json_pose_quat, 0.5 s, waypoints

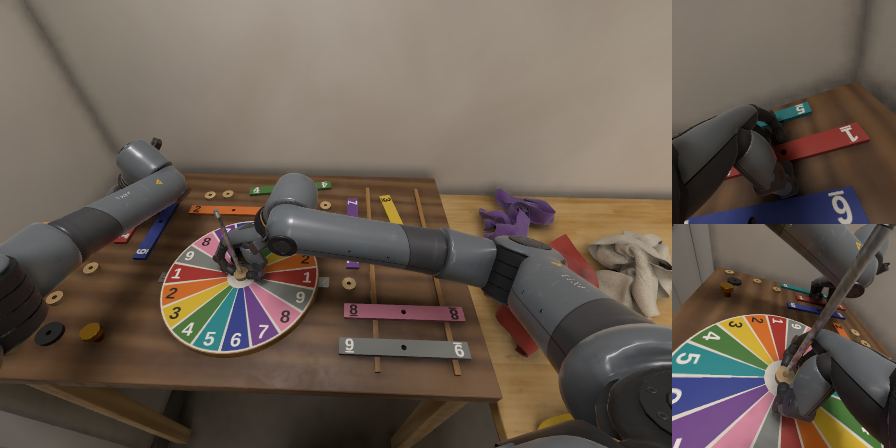R 499 92 18, -25 17 -95, 64 77 -4, 11, tips 17 28 107, 26 66 109, 6 45 64, -14 43 57. L 766 342 -2, 27 -4 -96, -4 -100 3, 17, tips 18 -23 107, 26 -69 109, 6 -44 75, -13 -41 67. Base. Camera 128 -17 524, 67 -15 -72, -22 -98 0
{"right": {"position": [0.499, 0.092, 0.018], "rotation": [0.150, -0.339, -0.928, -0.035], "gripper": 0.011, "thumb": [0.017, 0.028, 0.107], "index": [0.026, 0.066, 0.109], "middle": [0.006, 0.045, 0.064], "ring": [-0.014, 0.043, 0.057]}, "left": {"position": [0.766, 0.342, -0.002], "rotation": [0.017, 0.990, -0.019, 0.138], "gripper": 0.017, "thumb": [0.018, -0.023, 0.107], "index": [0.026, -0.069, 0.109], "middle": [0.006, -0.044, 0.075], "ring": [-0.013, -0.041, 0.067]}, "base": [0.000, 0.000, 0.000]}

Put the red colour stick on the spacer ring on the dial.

{"right": {"gripper": 0.023, "thumb": [0.017, 0.019, 0.109], "index": [0.027, 0.074, 0.109], "middle": [0.006, 0.045, 0.068], "ring": [-0.014, 0.042, 0.060]}, "left": {"position": [0.765, 0.340, -0.003], "rotation": [0.016, 0.990, -0.015, 0.139], "gripper": 0.000, "thumb": [0.018, -0.032, 0.105], "index": [0.025, -0.058, 0.105], "middle": [0.006, -0.044, 0.072], "ring": [-0.013, -0.041, 0.064]}, "base": [0.000, 0.000, 0.001]}
